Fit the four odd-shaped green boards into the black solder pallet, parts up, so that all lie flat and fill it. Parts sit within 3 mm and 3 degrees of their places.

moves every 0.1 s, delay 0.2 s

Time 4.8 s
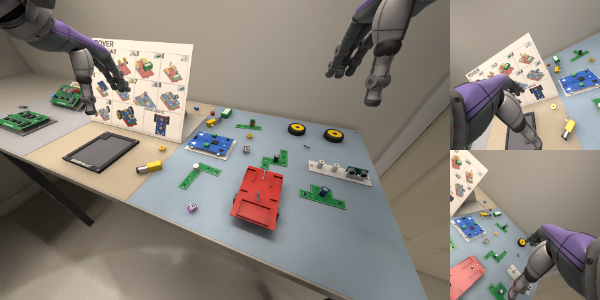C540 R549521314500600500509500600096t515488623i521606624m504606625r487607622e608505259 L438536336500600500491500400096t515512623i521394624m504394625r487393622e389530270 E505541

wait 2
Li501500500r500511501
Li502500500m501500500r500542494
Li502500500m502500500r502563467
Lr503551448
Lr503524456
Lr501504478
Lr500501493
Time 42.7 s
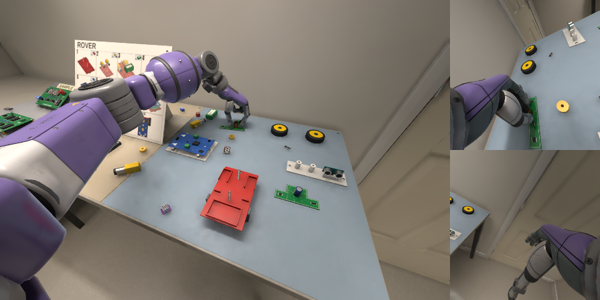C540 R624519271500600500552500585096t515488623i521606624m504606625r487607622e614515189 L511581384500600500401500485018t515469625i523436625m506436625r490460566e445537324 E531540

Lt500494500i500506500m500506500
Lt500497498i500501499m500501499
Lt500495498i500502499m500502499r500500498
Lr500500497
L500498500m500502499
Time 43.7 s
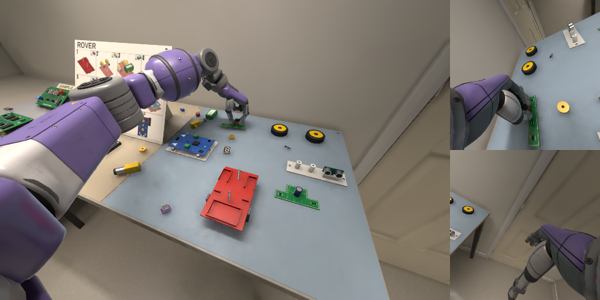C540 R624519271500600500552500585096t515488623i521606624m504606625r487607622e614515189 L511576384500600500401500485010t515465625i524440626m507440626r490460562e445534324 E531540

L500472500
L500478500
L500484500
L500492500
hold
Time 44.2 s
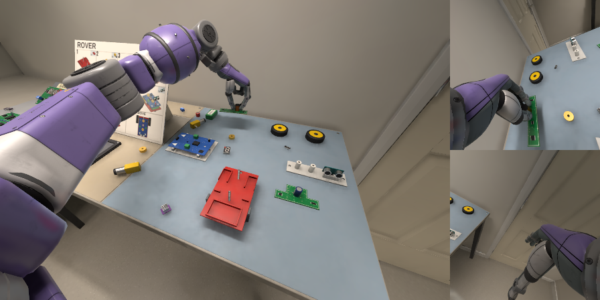C540 R624519271500600500552500585096t515488623i521606624m504606625r487607622e614515189 L512562384500600500401500485010t515465625i524440626m507440626r490460562e448528325 E531540

hold
hold
hold
L489500491500496500500
L476500481500491500500e450501490
L461500470500485500500
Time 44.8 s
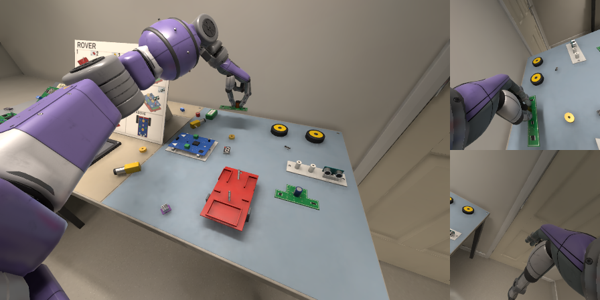C540 R624520271500600500552500585096t515488623i521606624m504606625r487607622e614515189 L510561383500600500401500483010t515465625i524440626m507440626r490460562e444529324 E531540

L454499461500482499500
L450500455500480499500
L450500453500480500500
L450500453499480500500t501495499i499502499r500499500
L450500455499479500500
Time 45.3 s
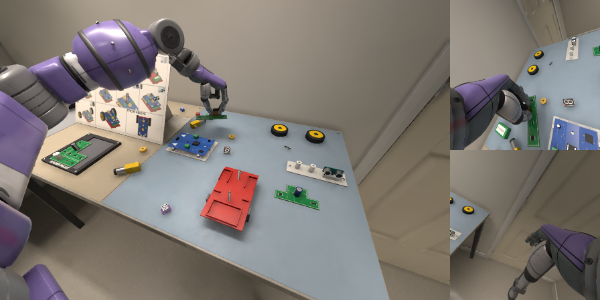C540 R624520271500600500552500585096t515488623i521606624m504606625r487607622e614515189 L488561364500600501411501453010t515465625i524440626m507440626r490460562e409530309 E531540

L446499460499478500500
L441499465499477500500
L438500474499478500500e466504444
L434500483499478500500e473506444
L433500493499478500500e481506451
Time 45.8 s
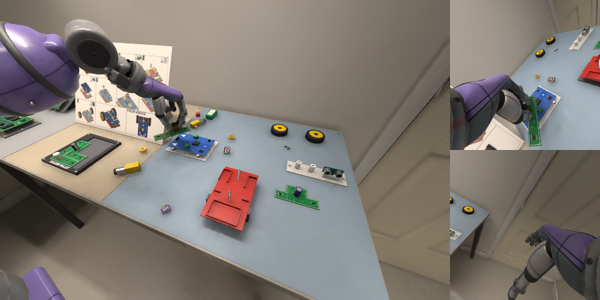C540 R624520271500600500552500585096t515488623i521606624m504606625r487607622e614515189 L459561345500600501436501423010t516464625i524440625m507440626r490459562e386531281 E531540

L431500499499478501500e486504456
L431500503499478501500e491504464
L432499504500478501500e494503469
L432500503500478501500e495502470
L434502501500479501500e497500474
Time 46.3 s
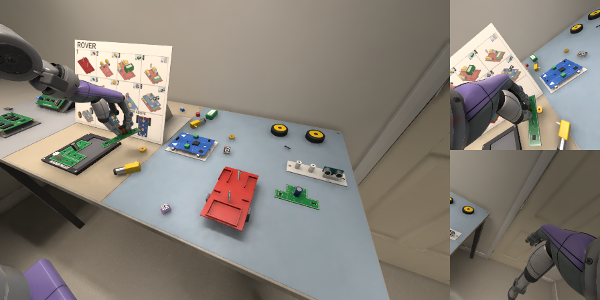C540 R624519271500600500552500585096t515488623i521606624m504606625r487607622e614515189 L424561343500600500470500404010t516464625i524440625m507440626r490459562e379533259 E531540

L445513499501482500500e498503475
L460525499501487500500e499504480
L478529499500493501500e500503488
L491525500500497501500e500503494
L499515500
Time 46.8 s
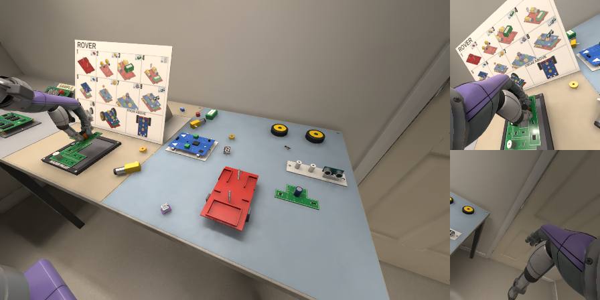C540 R624519271500600500552500585096t515488623i521606624m504606625r487607622e614515189 L399569343500600500498500400010t516464625i524440625m507440626r490459562e378534248 E531540

L501507500
hold
hold
hold
hold
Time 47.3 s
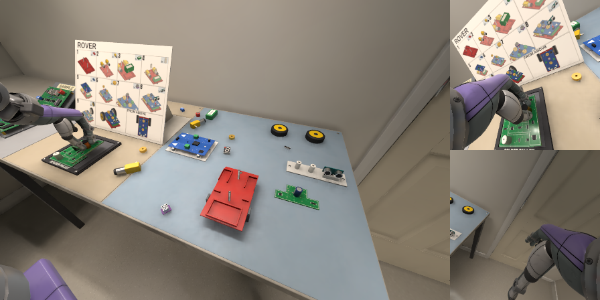C540 R624520271500600500552500585096t515488623i521606624m504606625r487607622e614515189 L399573343500600501498501400010t516464625i524440625m507440626r490459562e378535247 E531540

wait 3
L501504501499502501500
L501507502499504502500
L501510501499503502500
L500511500
L500510500
L500508500
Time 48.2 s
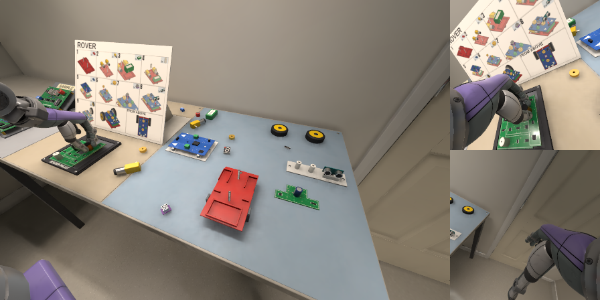C540 R624520271500600500552500585096t515488623i521606624m504606625r487607622e614515189 L399577343498600499494499400010t516464625i524440625m507440626r490459562e378535248 E531540

L500505500
L500504500
hold
L500501500
hold
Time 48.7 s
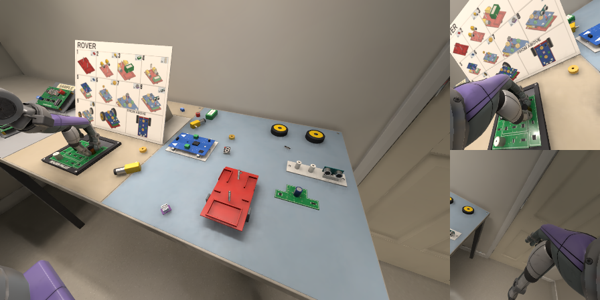C540 R624520271500600500552500585096t515488623i521606624m504606625r487607622e614515189 L399580344497600500495499400010t516464625i524440625m507440626r490459562e378535248 E531540

L500501499500501500500
hold
L500500499
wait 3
Lt500498499i500501499m500501499
Lt499500500i500501500m500501500
Lt500501500i500499500m500499500
Lt500502500i500498500m500498500
Lt500502500i500497500m500497500
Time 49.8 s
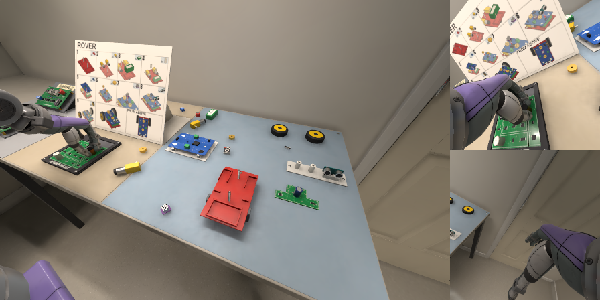C540 R624520271500600500552500585096t515488623i521606624m504606625r487607622e614515189 L399580343498600500494499400011t515465625i524439625m507439626r490459562e378535247 E531540

Lt500503500i500497500m500497500
Lt500508500i500493500m500494500r500500502
Li500496500m500496500r500501503
Lt500505499r500501503
hold
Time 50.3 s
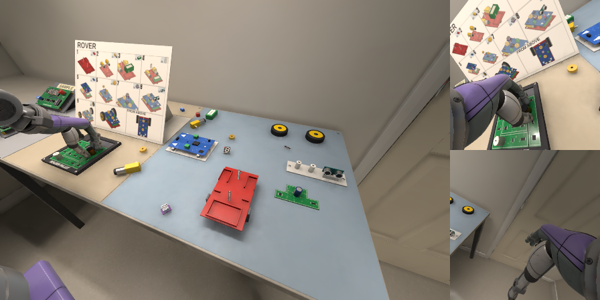C540 R624520271500600500552500585096t515488623i521606624m504606625r487607622e614515189 L399580343498600500494499400025t515473625i524433625m507433625r490459563e378535247 E531540

Lr500500501
Lr500500501
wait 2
L500486500t500506500i500494500m500494500
L500471500i500493500m500493500e500498503
L503459499500501500500e500498506
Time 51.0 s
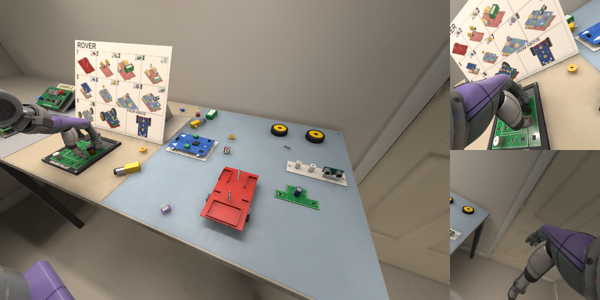C540 R624520271500600500552500585096t515488623i521606624m504606625r487607622e614515189 L399578343498600500494499400029t515475624i524431625m507431626r490460566e378535247 E531540

L510455498500504500500e500498508
L528465493499510500500e500497509
L546479489499517500500e500498509
L558490486500521500500e501501512
L562497485500523499500
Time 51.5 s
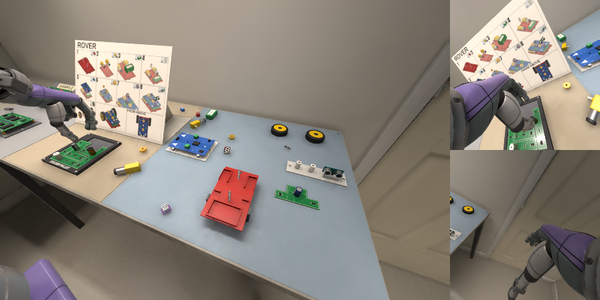C540 R624520271500600500552500585096t515488623i521606624m504606625r487607622e614515189 L410560341497600500481499402039t515480624i524426625m507426626r490460566e378534252 E531540

L562500485499524499500
L562501485499524499500
L562501485500523499500e505499528
L562500485500523499500e506500532
L562500485500523499500e511497539
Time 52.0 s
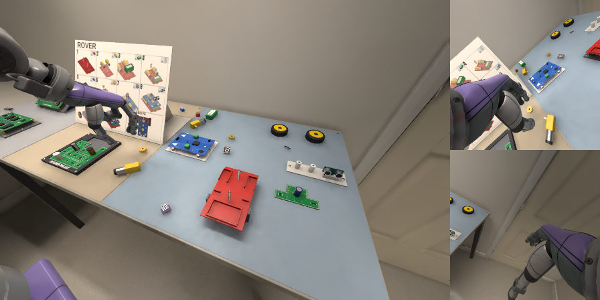C540 R624520271500600500552500585096t515488623i521606624m504606625r487607622e614515189 L442560333498600501443499418039t515480624i524426625m507426626r490460566e379533262 E531540

L561500485499523499500e513497542
L563500485499523499500
L562500485500523499500
L562501485500523499500
L561500485499523499500
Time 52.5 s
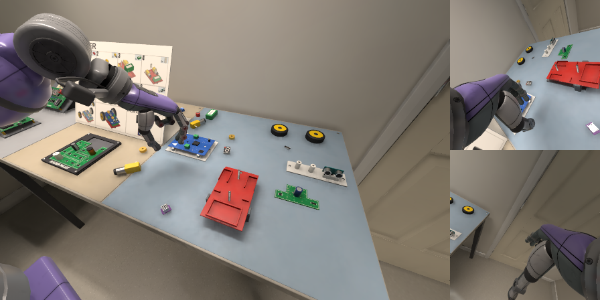C540 R624520271500600500552500585096t515488623i521606624m504606625r487607622e614515189 L474559325499600501414499448039t515480624i524426625m507426626r490460566e388531285 E531540

L562500485499523499500
L562500485500523499500
L562500485500523499500e552495544
L563500485500523499500e556493539
L562500485500523499500
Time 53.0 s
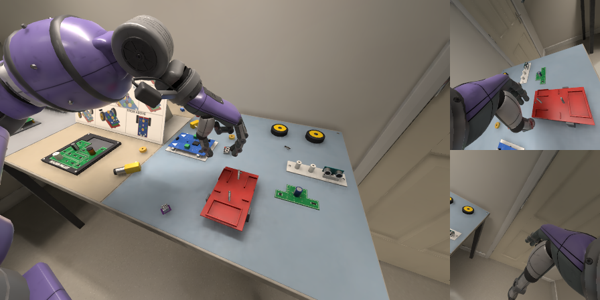C540 R624519271500600500552500585096t515488623i521606624m504606625r487607622e614515189 L506559317499600500401499487039t515480624i524426625m507426626r490460566e410528310 E531540

L562501485500523499500
L561502485500523499500
L557506486500521500500
L543520489500516500500e547509509
L528532493500510499500e528514504
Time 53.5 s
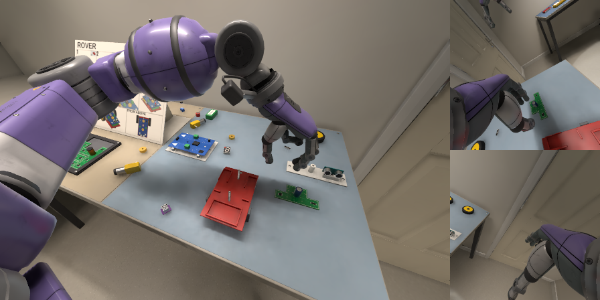C540 R624520271500600500552500585096t515488623i521606624m504606625r487607622e614515189 L537561310499600500404499528039t515480624i524426625m507426626r490460566e443528324 E531540

L512532497500505499500e510514501
L504523499
L500513500
L499507500
hold
